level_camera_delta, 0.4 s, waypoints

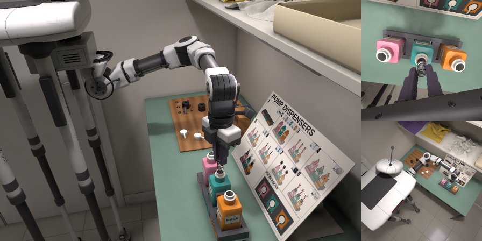R 82 504 613, 0 100 0, 52 0 -85, 17. Base. Camera 703, -3 52 86, 100 6 0

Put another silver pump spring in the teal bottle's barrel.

R501516501500500500493 B500500500
